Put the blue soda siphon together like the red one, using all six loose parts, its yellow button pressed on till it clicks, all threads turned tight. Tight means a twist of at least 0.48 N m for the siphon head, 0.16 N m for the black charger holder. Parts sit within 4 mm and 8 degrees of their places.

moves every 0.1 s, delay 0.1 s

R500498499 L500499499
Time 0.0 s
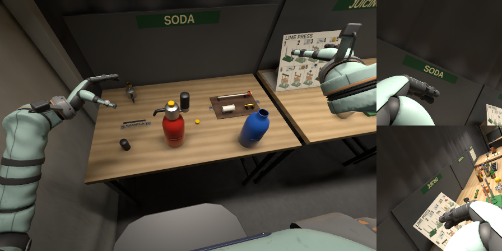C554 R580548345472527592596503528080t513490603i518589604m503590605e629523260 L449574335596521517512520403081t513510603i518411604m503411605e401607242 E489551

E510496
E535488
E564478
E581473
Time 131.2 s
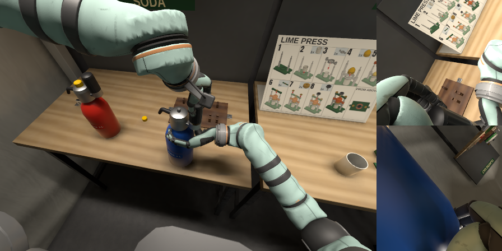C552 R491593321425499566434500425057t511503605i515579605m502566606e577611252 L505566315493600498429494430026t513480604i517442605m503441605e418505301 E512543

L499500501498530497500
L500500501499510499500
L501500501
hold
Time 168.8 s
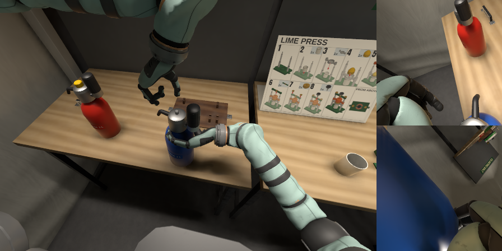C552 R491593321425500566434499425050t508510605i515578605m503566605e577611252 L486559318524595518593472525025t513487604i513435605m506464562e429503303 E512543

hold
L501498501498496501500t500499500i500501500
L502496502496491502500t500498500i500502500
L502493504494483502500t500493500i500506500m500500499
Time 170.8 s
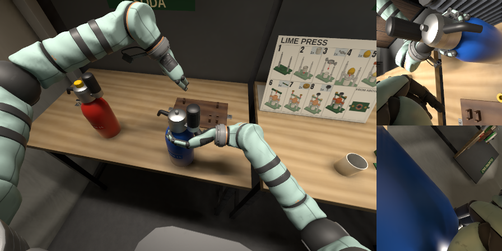C552 R491593321425500566434499425050t507510605i515578605m503566605e577611252 L493583356520585549428479566021t513484604i513437605m506464563e412547309 E512543

L504563511504488486500
L504563508504491487500
L505560504504493487500
L506552499503496489500
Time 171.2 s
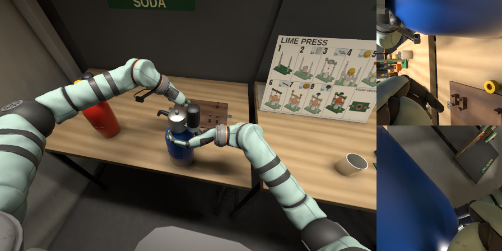C552 R491593321425500566434499425050t507510605i515578605m503566605e577611252 L494607360528579555417491555021t513484604i513437605m506464563e409563305 E512543

L506541495503498491500
L505527494503499494500
L504514494502500496500
L502505496
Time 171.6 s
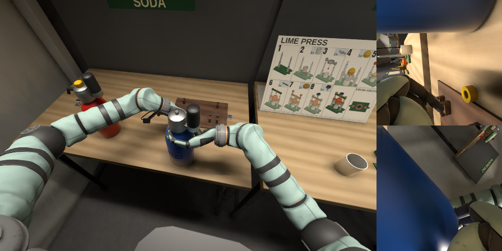C552 R491593321425500566434499425050t507510605i515578605m503566605e577611252 L496623358535573559414500551021t513484604i513437605m506464563e409579298 E512543

hold
hold
L505506494500501500500
L509513489501501500500
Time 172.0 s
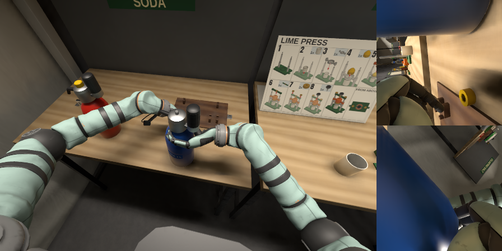C552 R491593321425500566434499425050t507510605i515578605m503566605e577611252 L496624358536572559414500552021t513484604i513437605m506464563e409580298 E512543

L508515488
L506514491t500499500
L504513494
L502513497
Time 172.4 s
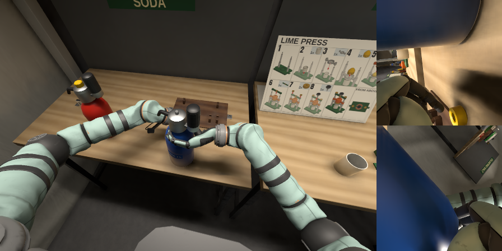C552 R491593321425500566434499425050t507510605i515578605m503566605e577611252 L499631353536572559415500552021t513484604i513437605m506464563e410584296 E512543

L500507499
L500501500
hold
Lt500498500i500503500
Lt500496500i500505500
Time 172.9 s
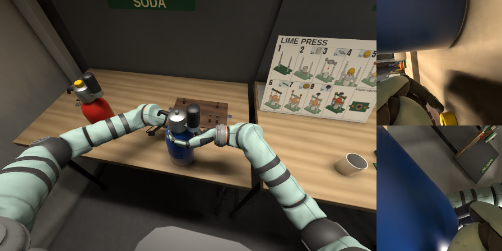C552 R491593321425500566434499425050t507510605i515578605m503566605e577611253 L499633353536572559415500552019t513483604i513438605m506464563e410585295 E512543

Lt500496500
Lt500496500i500505500
Lt500496500i500505500
Lt500496500i500505500
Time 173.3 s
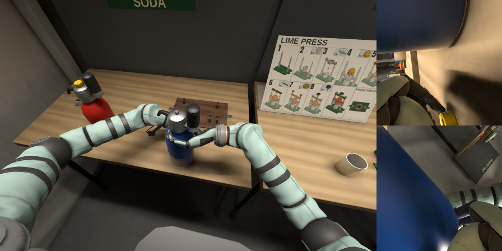C552 R491593321425500566434499425050t507510605i515578605m503566605e577611252 L499633353536572559415500552012t513478604i513444605m506464563e410585295 E512543

Lt500496500i500505500
Rt508525497i501480501 Lt500496499i500505499
Lt501489497i502512496m500500498
Lt502482494i504518493m500500497
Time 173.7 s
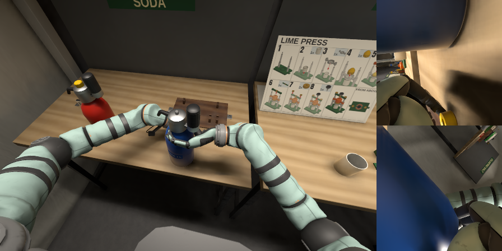C552 R491593321425500566434499425050t507510605i515578605m503566605e577611252 L499633353536572559415500552010t513477605i513446606m506464562e410585295 E512543

Lt502481493i503518492
Lt502479493i503519493m500500497
Lt502480493m500500497
hold
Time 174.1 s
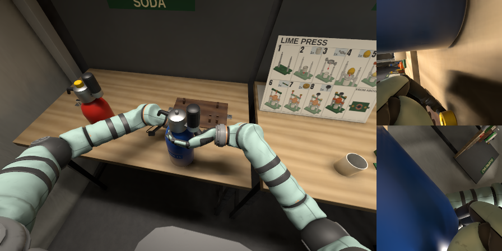C552 R491593321425500566434499425050t507510605i514578605m503566605e577611252 L499633353536572559415500552008t513476604i515447605m506464559e410585295 E512543

Lm500500497
L500499500
L500492500t504482494i499521492m500500497
L500484501
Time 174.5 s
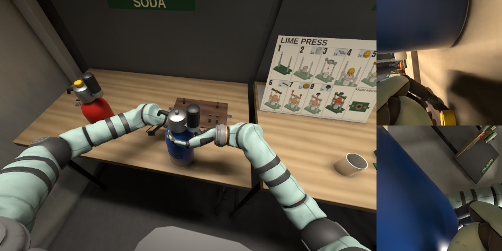C552 R491593321425500566434499425050t507510605i514578605m503566605e577611253 L499632353536572559415500552008t511475604i515446606m506463555e410584296 E512543

L499480505
L498481509t503481494i504520492m500499499
L495483516
L493484522
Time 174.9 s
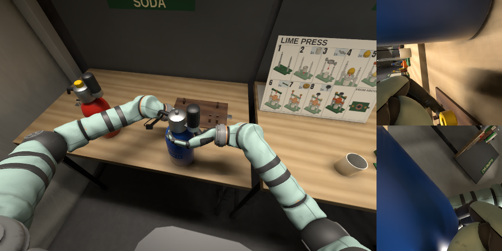C552 R491593321425500566434499425049t507510605i514578605m503566605e577611252 L498625356536572560415500552008t514476604i513447605m506463554e409581297 E512543

L493486522
L495487520
L496491514
L498494508
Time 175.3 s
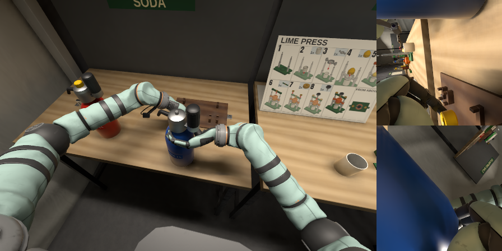C552 R491593321425500566434499425049t507510605i514578605m503566605e577611252 L495619365537572559415500552009t514476604i515447605m506463553e412577301 E512543

L499497504
hold
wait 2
L502498500500499499500t502483494i501517493m500500499
L503496500499498498500t502484495i501516494
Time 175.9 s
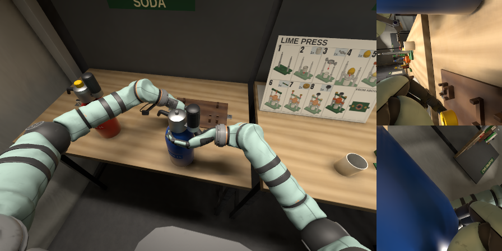C552 R491593321425500566434499425049t507510605i514578605m503566605e577611252 L494618367536572559415500552009t514476604i515447605m506463553e412577301 E512543

L504494500498497495500t502485496i501515495
L505492501497495491500t501486496i502514495
L506489501495492488500t500487496
L507487502494490486500i502513496
